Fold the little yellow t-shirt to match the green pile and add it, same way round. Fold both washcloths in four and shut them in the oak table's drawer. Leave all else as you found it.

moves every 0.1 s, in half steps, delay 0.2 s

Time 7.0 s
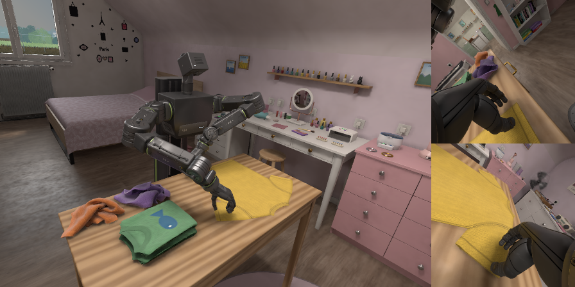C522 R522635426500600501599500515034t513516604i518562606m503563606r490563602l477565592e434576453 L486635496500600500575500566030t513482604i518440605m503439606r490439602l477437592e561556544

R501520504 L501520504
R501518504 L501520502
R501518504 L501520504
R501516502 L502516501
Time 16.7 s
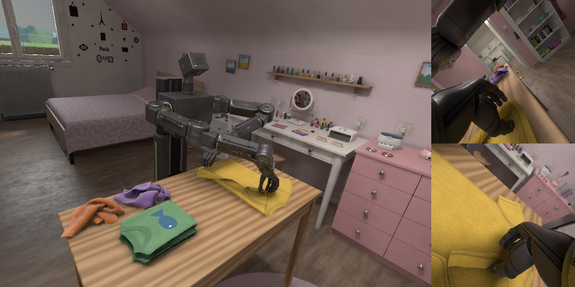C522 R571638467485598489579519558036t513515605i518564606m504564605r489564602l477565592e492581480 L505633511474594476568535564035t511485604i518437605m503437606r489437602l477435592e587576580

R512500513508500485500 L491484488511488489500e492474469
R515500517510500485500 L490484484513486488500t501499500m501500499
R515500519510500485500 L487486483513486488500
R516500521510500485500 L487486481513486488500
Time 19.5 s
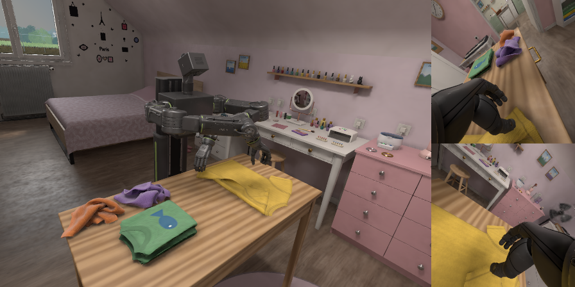C522 R563611482500600500589500545036t513515605i518563606m504564605r489564602l477566592e469564463 L496631496500600500540500592034t512484604i518437605m504437605r489437602l477435592e571567551

R501500502 L499498504
R502500501 L501498504
hold
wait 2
L500502500500498500500t501497500i499503500m500502500r500503500l500503500
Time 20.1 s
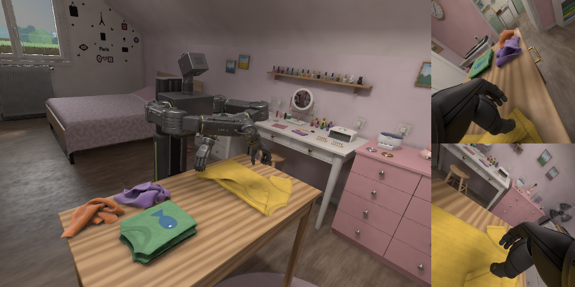C522 R563611482500600501589500545036t513515605i518563606m504564605r489564602l477566592e469564463 L496631496500600500540500592034t512484604i518437605m504437605r489437602l477435592e571567551

L502504499500494500500t501496499m500501500
L504508499500490500500t501486498i499507499m500503500
L506512498500486500500t500499500i500501500m499500500
L506516498500484500500t501491499i500506499m500503500
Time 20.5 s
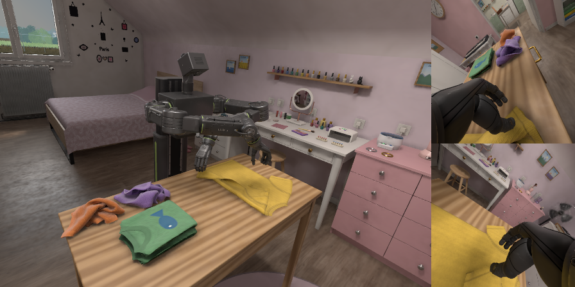C522 R563611482500600500589500545036t513515605i518563606m504564605r489564602l477566592e469564463 L497631496500600500538500592030t513481604i517440605m504438605r489439602l477438592e571567551

L506520498500482500500t500506501i500498500m500501500
L502524499500484500500
L502526501499486498500
L501528504500488500500
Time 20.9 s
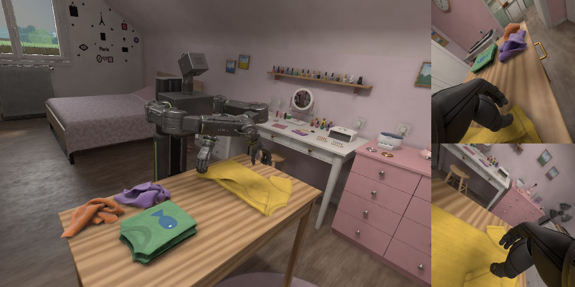C522 R563611482500600500589500545036t513515605i518563606m504564605r489564602l477566592e469564463 L498634496500600500530500595022t513476604i517443605m503440605r489440602l477438592e571570550

L501530504
L499528504500494500500
L499524504500496500500
L499516504
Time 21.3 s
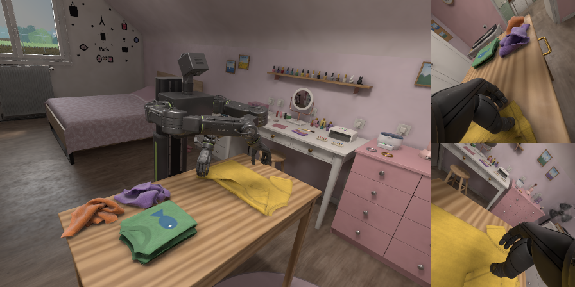C522 R563611482500600500589500545036t513515605i518563606m504564605r489564602l477566592e469564463 L498638496500600500524500597028t513481604i517441605m503440605r489440602l477438592e570574550

hold
hold
hold
hold
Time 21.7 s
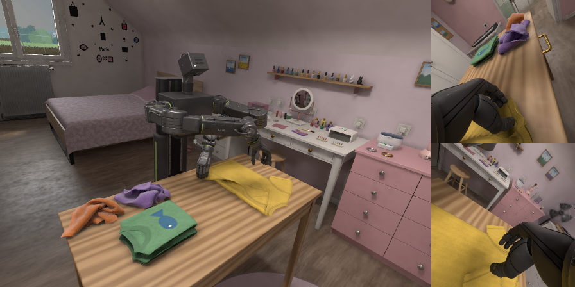C522 R563611482500600500589500545036t513515605i518563606m504564605r489564602l477566592e469564463 L498641496500600500523500597028t512481604i517440605m503440605r489440602l477438592e570577549

Lt500499500m500501500r500501500l500502500
Lt500496500i500504500m500504500r500505500l500505500
hold
Lm500504500r500505500l500505500
Lt500496500i500504500m500504500r500505500l500505500
Li500504500m500504500r500505500l500505500
Lt500496500m500504500r500505500l500505500
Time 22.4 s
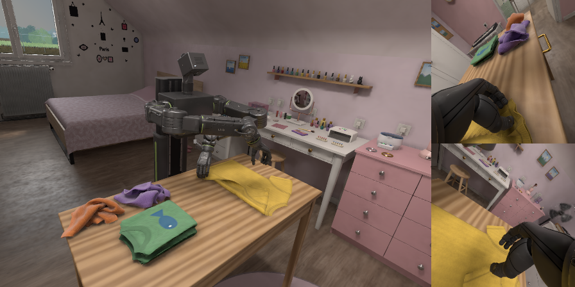C522 R563611482500600500589500545036t513515605i518563606m504564605r489564602l477566592e469564463 L498641496500600501523499597022t512479604i517444605m503444605r489444602l477443592e570577549

Lt500495500i501504500m500504500r500505500l500505500
Li501504500m500504500r500505500l500505500
Lt501494500i500504500m500505500r500505500l500505500
Lt501494500i500504500m500505500r500505500l500505500
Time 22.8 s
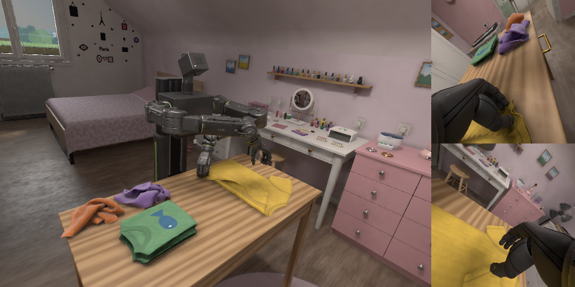C522 R563611482500600500589500545036t513515605i518563606m504564605r489564602l477566592e469564463 L498641496500600501523499597016t512477605i517448605m504448605r489450602l477449592e570577549

Lt501493500i500504500m500505500r500505500l500505500
Lt501493499i500504500m500505500r500505500l500505500
Li500505500m500505500r500506500l501505500
Lt500498499i500505500m500505500
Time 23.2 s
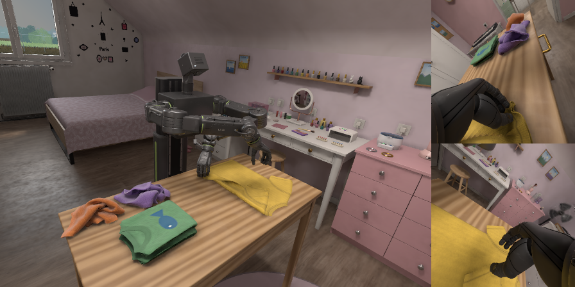C522 R563611482500600500589500545036t513515605i518563606m504564605r489564602l477566592e469564463 L498641496500600501523499597008t512474605i518453605m503454605r489456602l476455592e570577549

Li500505499m500506499
Li500506498m500505499l500501500
Lt501492498i499504499m500502499
Lt502484496i499506498m500502498
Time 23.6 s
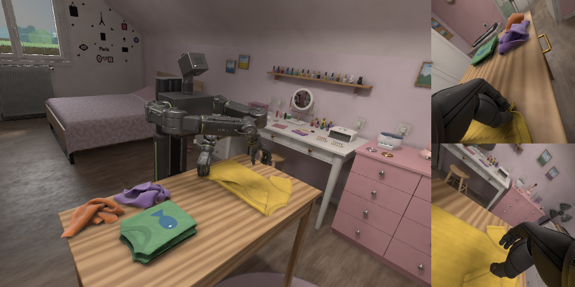C522 R563611482500600500589500545036t513515605i518563606m504564605r489564602l477566592e469564463 L498641496500600500523500597002t512473605i518457606m503459606r489461602l477460592e570577549

Lt503478492i498509496m501504497
Lt503478492i499510496m501505497
Lm501506497
hold
hold
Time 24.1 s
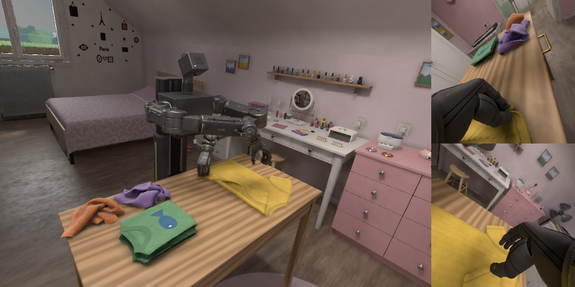C522 R563611482500600500589500545036t513515605i518563606m504564605r489564602l477566592e469564463 L498641496500600500523500597000t512471605i518458605m504458606r489462602l477460592e570577549

hold
Lm500507497
Lt502479492
hold
Li498510496
Lt503478492
hold
Lt503478492
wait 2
L499498502498502501500
L499490504496506501500
L498484507496508501500e506486507
L499478511494512502500i502511496e509478512
L497474513494514502500e512478515
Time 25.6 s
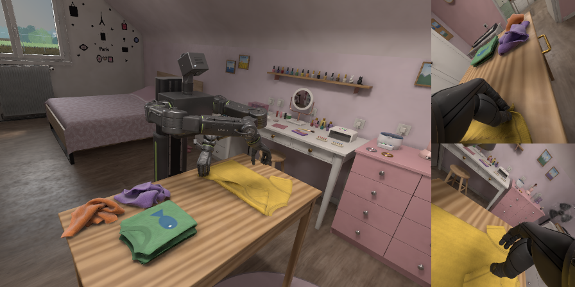C522 R563611482500600500589500545036t513515605i518563606m504564605r489564602l477566592e469564463 L498640496500600500524500597000t511471605i515458605m503458606r489462602l477460592e570577550

R499498502e501496502 L498472517494516502500
Re501496502 L501472520490520503500t502478492m501508497
L504472524489524505500i495509496
L506474529483530507500
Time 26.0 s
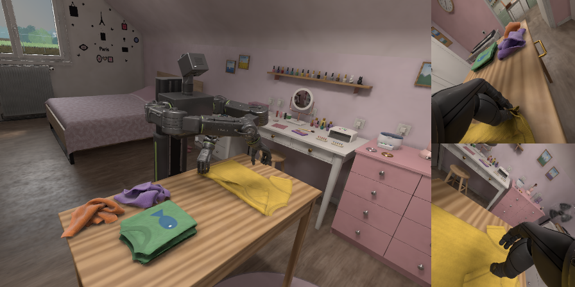C522 R563611482500600500589500545036t513515605i518563606m504564605r489564602l477566592e469564463 L498637498499600497531503595000t513470605i522460605m503459606r489462602l477460592e572574552

L509476533480536510500m500508496
L512482536478538512500i497511495
L514488538476538513500
L517498539479536514500t502478491
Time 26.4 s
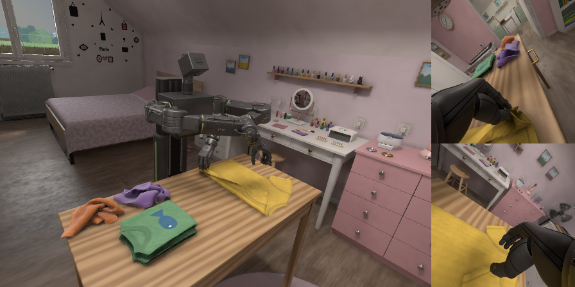C522 R563611482500600500589500545036t513515605i518563606m504564605r489564602l477566592e470563463 L498633501495599490544512589000t512469605i519459605m504459607r489462602l477460592e577572558

L518506537479532516500
L518512535479530516500
L517516531481526515500
L516518527485522514500
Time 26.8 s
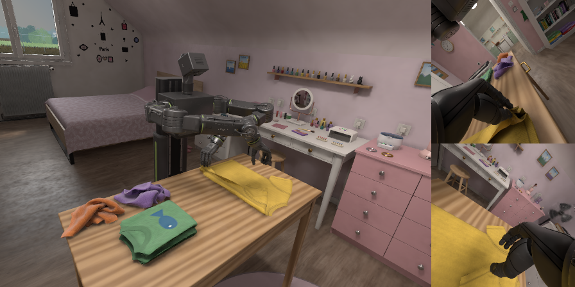C522 R563611482500600500589500545036t513515605i518563606m504564605r489564602l477566592e469563463 L501631507484597480559526576000t514469605i522460605m503459607r489462602l477460592e583574570

L512518522489516511500
L509516518492512508500
L508518514493510506500
L507516511495508505500
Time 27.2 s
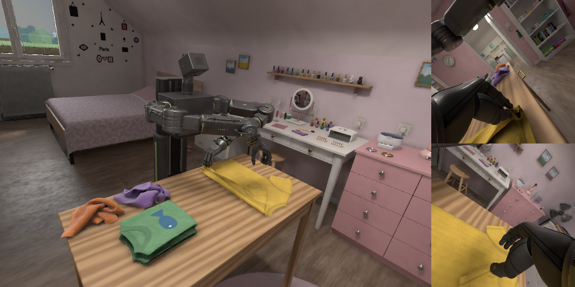C522 R563611482500600500589500545036t513515605i518563606m504564605r489564602l477566592e470563463 L503634511474593474566537565000t514469605i522460605m503459607r489462602l477460592e586577579

L506516509497506503500
L503510505499504502500
hold
hold
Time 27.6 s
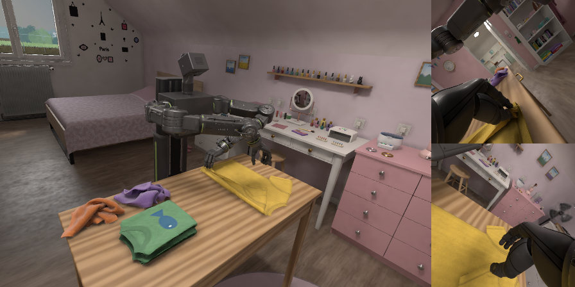C522 R563611482500600500589500545036t513515605i518563606m504564605r489564602l477566592e470563463 L505637513469591472568542561000t514469605i522460605m503459607r489462602l477460592e587578582

hold
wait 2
Lt501479492
L498498501503500497500t500487495i495504498m500501498r500494501l499495501
L498498501503500495500t499503498i496490501m500490500r499485501l498486501
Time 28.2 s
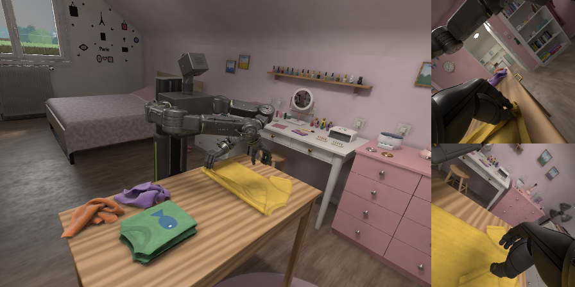C522 R563611482500600500589500545036t513515605i518563606m504564605r489564602l477566592e470563463 L505637513468591472568542560000t514469605i522460605m503459607r489462602l477460592e587578582

L498498501505500495500t499514499i496480500m500479499r499478500l499477500
L498500501505500495500t500517500i499481500m500480499r500481499l501479499
L499500502505500495500i499484499m500487499r501489499l502488499
L499500502505500495500t500506500i499493499m500494499r501495499l502495499
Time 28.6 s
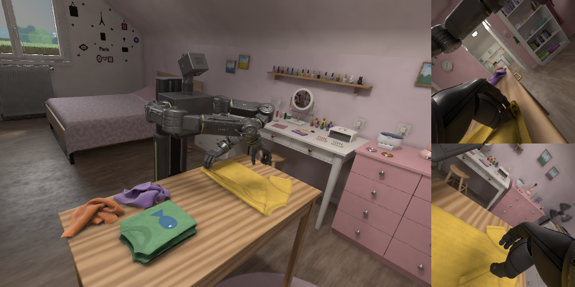C522 R563611482500600500589500545036t513515605i518563606m504564605r489564602l477566592e470563463 L505637513470592474569539561015t513474604i518448606m503447606r488445603l475444593e587577581

L501500502505500495500i499498500m500498500r501498500
L501500502506500492500l500499500
L501500502508500490500
L503500505511500487500
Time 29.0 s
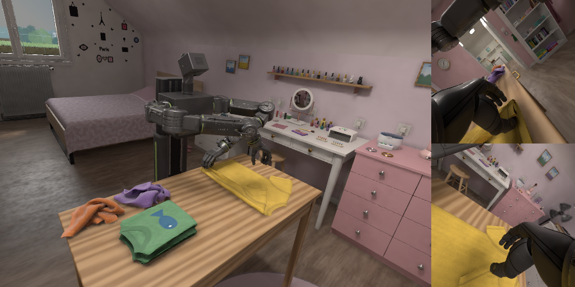C522 R563611482500600500589500545036t513515605i518563606m504564605r489564602l477566592e470563463 L505637513473593476570536562034t513484604i517437605m503437605r489438602l477436592e586574579

L509500510513500486500
L516500514514500484500
L519500518514500484500
L522500519516500483500
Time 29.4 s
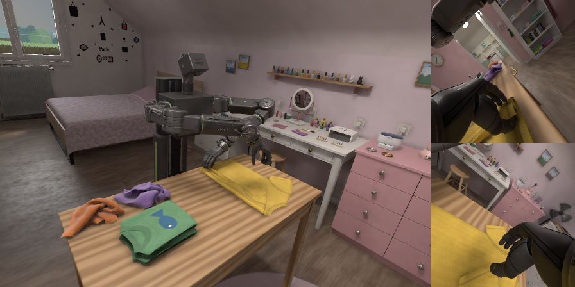C522 R563611482500600500589500545036t513515605i518563606m504564605r489564602l477566592e470563463 L507638514479596482572528564034t513484604i517437605m503437605r490437602l477435592e585568576

L524500520514500484500
L525500522514500484500
L525500522512500484500
L525498522511500487500
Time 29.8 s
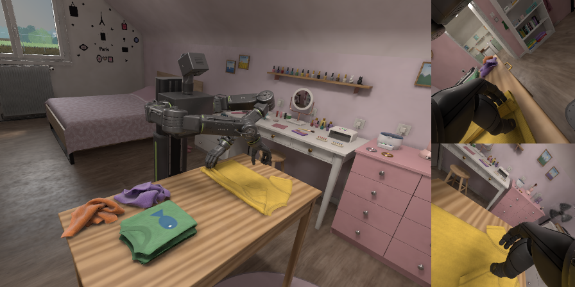C522 R563611482500600500589500545036t513515605i518563606m504564605r489564602l477566592e470563463 L511638517488599489574516565034t513484604i517437605m503437605r490437602l477435592e582557573

L525498522510500489500
L527498524510500489500
L528498526510500489500
L528496526508500492500
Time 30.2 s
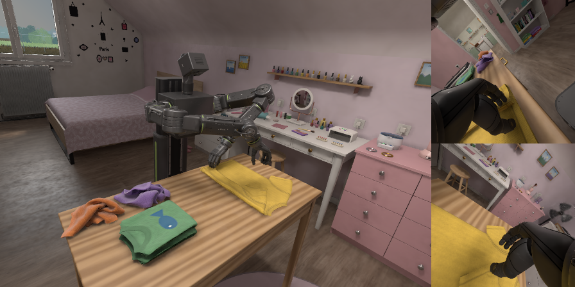C522 R563611482500600500589500545036t513515605i518563606m504564605r489564602l477566592e470563463 L515638521495600495575507566034t513484604i517437605m503437605r490437602l477435592e579548573

L530494525506498492500
L532490525505496495500e494470522
L533486524e509486541
L535480524502494499500e518498557
